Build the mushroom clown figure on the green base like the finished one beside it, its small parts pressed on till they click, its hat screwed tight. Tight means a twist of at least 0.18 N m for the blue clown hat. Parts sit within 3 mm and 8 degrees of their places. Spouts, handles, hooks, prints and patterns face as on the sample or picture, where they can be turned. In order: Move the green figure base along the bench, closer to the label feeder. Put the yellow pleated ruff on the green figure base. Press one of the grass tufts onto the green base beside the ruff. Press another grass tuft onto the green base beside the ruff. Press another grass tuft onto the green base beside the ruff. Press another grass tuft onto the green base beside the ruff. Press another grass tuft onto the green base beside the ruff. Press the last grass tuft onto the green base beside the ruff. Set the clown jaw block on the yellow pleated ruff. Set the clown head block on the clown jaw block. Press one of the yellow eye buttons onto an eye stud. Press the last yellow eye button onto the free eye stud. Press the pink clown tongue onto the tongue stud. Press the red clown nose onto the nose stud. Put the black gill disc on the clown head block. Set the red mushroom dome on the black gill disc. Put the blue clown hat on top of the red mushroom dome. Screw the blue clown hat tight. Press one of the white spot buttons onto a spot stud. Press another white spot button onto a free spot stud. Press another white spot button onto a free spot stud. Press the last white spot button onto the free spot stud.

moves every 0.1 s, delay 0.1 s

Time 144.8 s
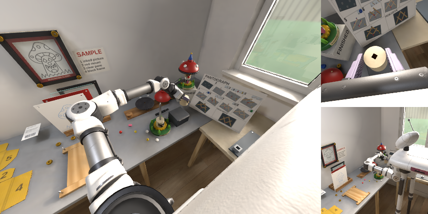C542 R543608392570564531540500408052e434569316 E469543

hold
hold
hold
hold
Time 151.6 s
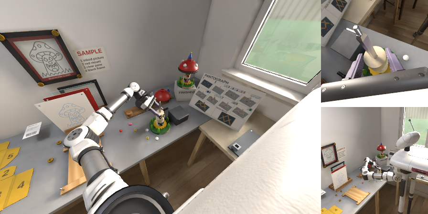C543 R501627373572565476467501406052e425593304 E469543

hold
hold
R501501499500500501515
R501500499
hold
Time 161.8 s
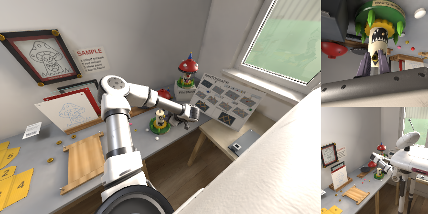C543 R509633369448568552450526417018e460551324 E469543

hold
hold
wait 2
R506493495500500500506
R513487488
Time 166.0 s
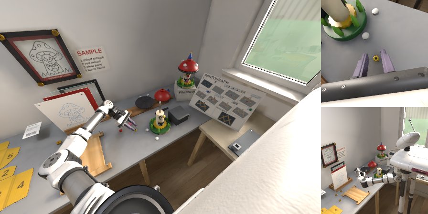C543 R457654363568571482474500403030e413601284 E469543

R501515500
R500508500
R500503500
hold
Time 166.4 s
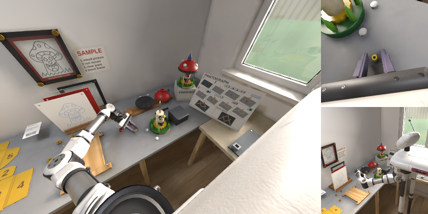C543 R457660363568571482475500403030e414605284 E469543

hold
R500500500500500500470
hold
hold
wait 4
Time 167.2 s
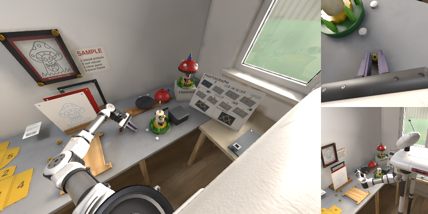C543 R457660363568571482474500403015e414605284 E469543

hold
R500491500501500500500
R501482500503501501500
R503477500509502502500
R506478499515502503500
R509480498518503504500
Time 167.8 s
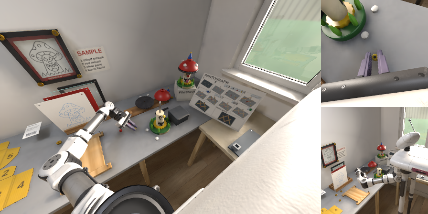C543 R458654363567573485473505404015e412602282 E469543

R512481496519503504500
R516483496519503504500
R517483495520503504500
R519484495519503504500
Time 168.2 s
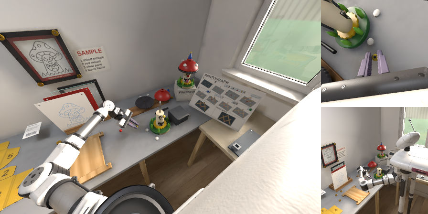C543 R462646362563578502469528409015e407601272 E469543

R519486494519503504500
R520487494519503504500
R520487494520504504500
R521487495519504504500
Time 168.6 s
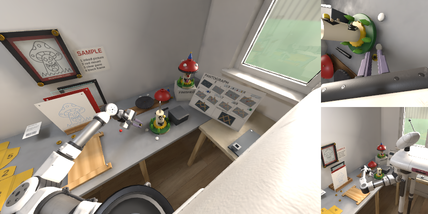C543 R470641359559578521463549421015e405603262 E469543

R522488495519503504500
R522489495519503504500
R522489495520503504500
R522490496520503504500
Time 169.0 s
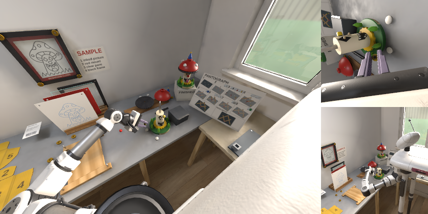C543 R477636357556574537457564436015e404606255 E469543

R522491497519503504500
R521491498519504504500
R521491499519504504500
R520493500519503504500
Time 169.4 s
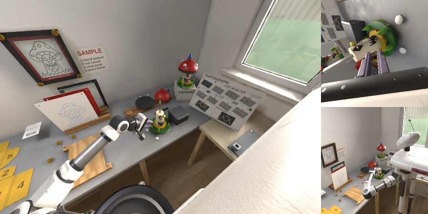C543 R487632356554564555450577460015e406610250 E469543

R519494502519503504500
R516496504519503504500
R513497506517503504500
R510498507514502503500
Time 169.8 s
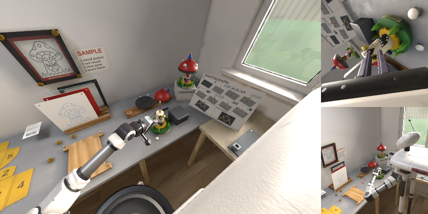C543 R494629356554550568445582484015e409618246 E469543

R506500507510501502500
R503501504505501501500
hold
R500500500
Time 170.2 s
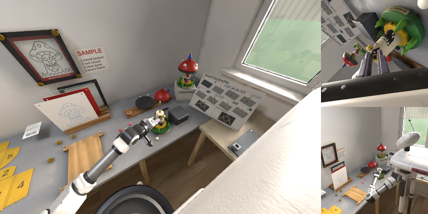C543 R497629359554541574442581497015e412623245 E469543

hold
hold
R505503502
R510506504500499500500
R513508505
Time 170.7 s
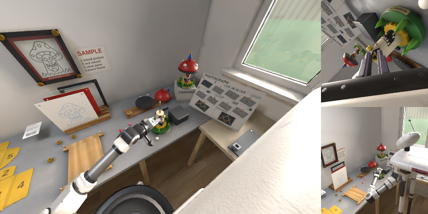C543 R498629359554541573442581497015e412623246 E469543

R510507504
R505504505
R502501506
R500500507
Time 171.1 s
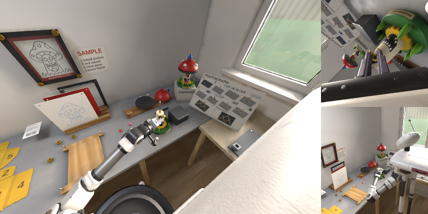C543 R502631361553541574442581497015e415628249 E469543

R499500507
R499500506
R500500505
R500500505
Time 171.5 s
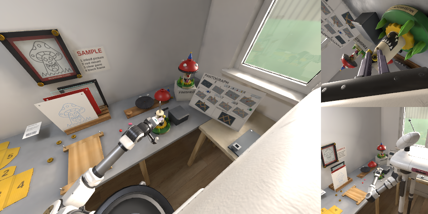C543 R502631364554541574442581497015e415627252 E469543

R499500505
hold
R499500502
hold
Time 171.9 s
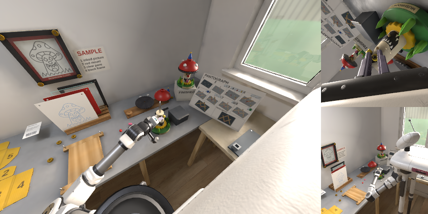C543 R502631365554541573442581497015e414627253 E469543

hold
R499500504
hold
R499500505
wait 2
R499500502
R499500500
R500500498
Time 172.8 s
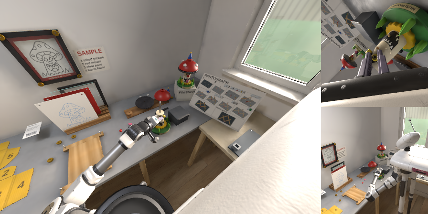C542 R502631365554542573442581497015e414627254 E469543

R500500496e503505494
R500500496
hold
hold
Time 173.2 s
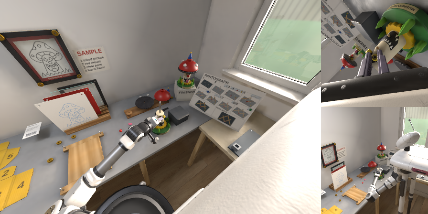C543 R502632364553541574442581497015e415628252 E469543

R500500497500500500510
R500500497500500500509
hold
hold
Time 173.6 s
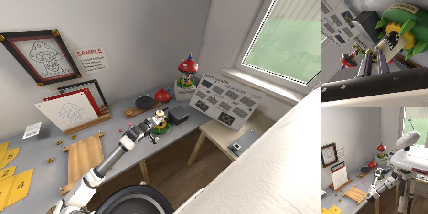C543 R502632364553540574442581497015e416629252 E469543

hold
hold
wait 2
R495495491500500500508
R490491482499500500500
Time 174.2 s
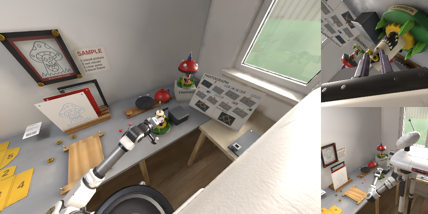C543 R502632364553541574442581497024e415629251 E469543

R485489476497499499500
R483490476494499498500
R479492482489497496500
R476495488484496494500
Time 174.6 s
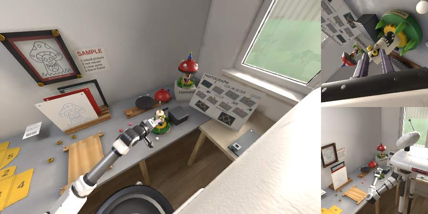C543 R497629357553542574443582494028e412623243 E469543

R474498495482495493500e489477498
R473500500482495493500
R472503505481494494500
R471504508481494494500
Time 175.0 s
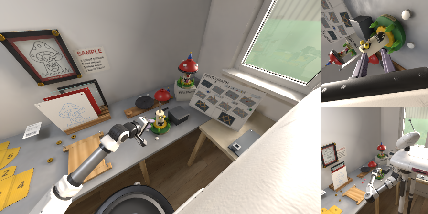C543 R486627353553555565451582471032e407614240 E469543

R471505510482495493500
R470506511482495493500
R471507513482495493500
R471508515481494494500
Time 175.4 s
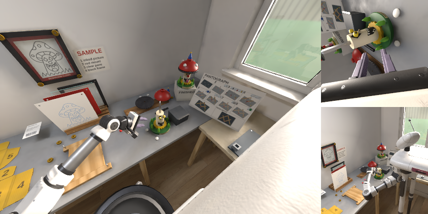C543 R475629356554565553461575447032e404606245 E469543

R471509516481494494500
R471509516482494494500
R472509516482495493500
R473510517482495494500
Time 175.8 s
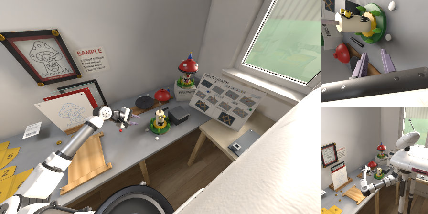C543 R463632363556573540472562426032e403601254 E469543

R474511517482495494500
R476512517482494494500
R477513517482494494500
R479513516482494494500
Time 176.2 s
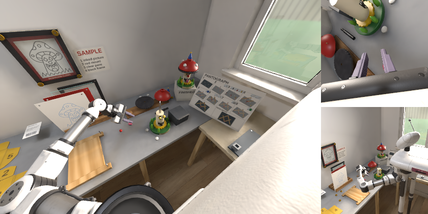C543 R453636369561576525483543411032e405598266 E469543

R481514515482494494500
R483515514482494493500
R487516511482495494500
R492516508484495494500
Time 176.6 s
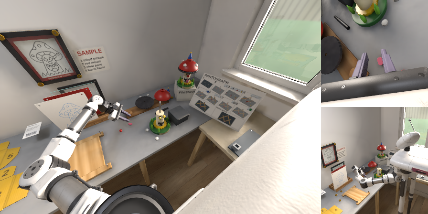C543 R445642376566574510493520402032e409597279 E469543

R497514505487496496500
R499511502491497497500
R501506500495499499500
R500502500
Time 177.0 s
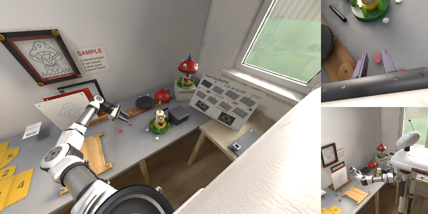C543 R443647378571571500499502400032e414598289 E469543

hold
hold
hold
R501508500
R503517500
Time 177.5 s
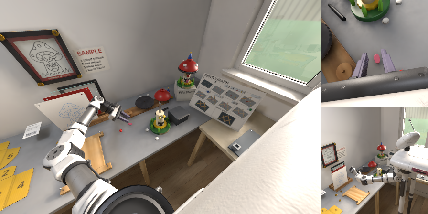C543 R443648378571571499499500400032e415598289 E469543

R504524500
R503524500500501500500
R502521499
R502516500
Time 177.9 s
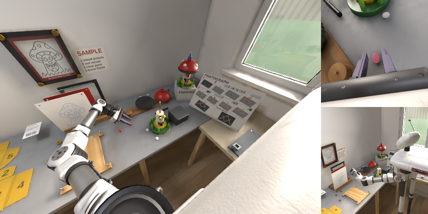C543 R444654378571571499499500400032e416601290 E469543

R500509500
hold
hold
hold
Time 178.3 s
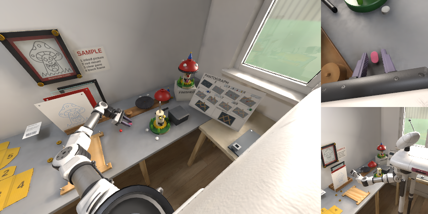C543 R445660378571571499498500400032e417604291 E469543

R500499500500500500468
hold
hold
hold
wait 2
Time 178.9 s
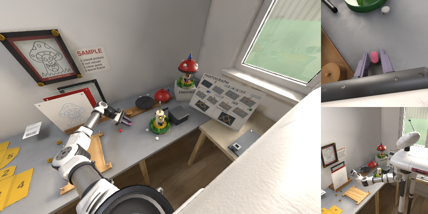C543 R445660378571571499498500400019e417603291 E469543

hold
hold
R500490500499499500500
R501478499497499501500
R507465498492497502500
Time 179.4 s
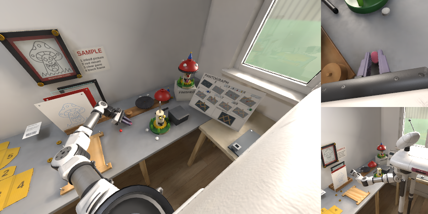C543 R445657378571571499499499400017e417603290 E469543

R515459495486496502500
R525457493483495502500
R532458491482495503500
R537459490481494503500
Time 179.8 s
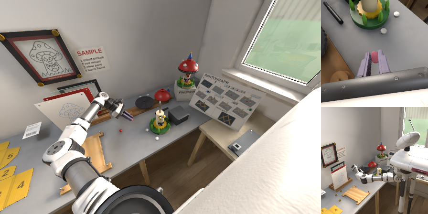C543 R452642376568572489505481402017e415594292 E469543

R540460489481494503500
R542463489482494503500
R544464488482494503500e506477512
R545465488482494503500e507476512
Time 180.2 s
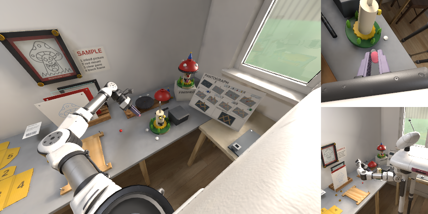C543 R466628372566572478513460409017e416585295 E469543

R546466488481494502500
R546469488481494503500
R545468489481494503500
R545470489482494503500
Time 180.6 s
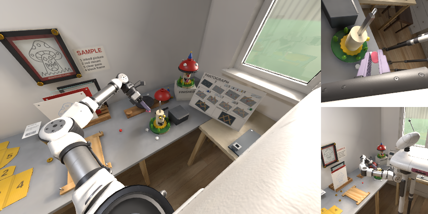C543 R486612366565567464524437426017e420575300 E469543

R543472489482494502500
R541474489481494502500
R537476491481494503500
R531481492482494503500e514487513
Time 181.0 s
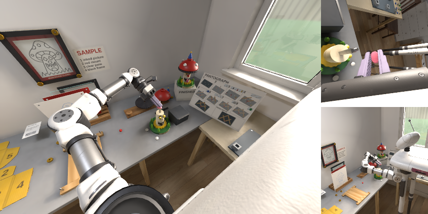C543 R503601361566559453532422447017e425570306 E469543

R525485494484495503500e511491509
R515490496488496502500e507496506
R508495498491497501500e504499503
Re502500502
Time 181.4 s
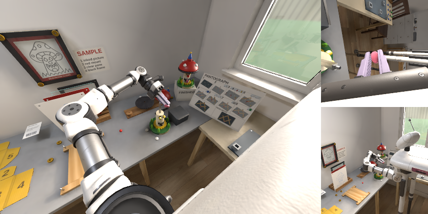C543 R511597359567552446538414465017e430567310 E469543

hold
R500500500500500500500
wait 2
R498502500504499501500
R495505500508498502500
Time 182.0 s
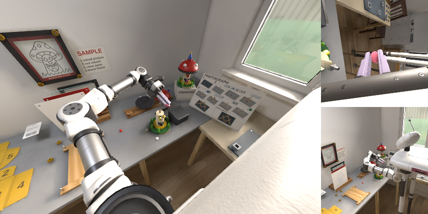C543 R512596359567550445539413468017e431567311 E469543

R488511499513497503500
R481518497516497503500
R473524496519496503500
R469528495519495504500
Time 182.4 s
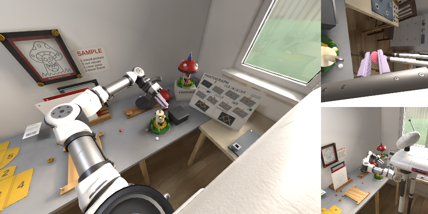C543 R508600358567560456542421457017e425565305 E469543

R465532494520495504500
R463534493520496504500
R461535493520496504500
R461536493519496504500
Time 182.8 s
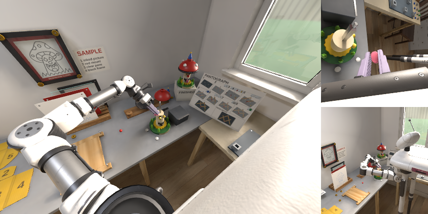C543 R494613356566572479549437440017e413567289 E469543

R460538493519496504500
R460539492519495504500
R461539493520495504500e485517450
R462539493519496504500
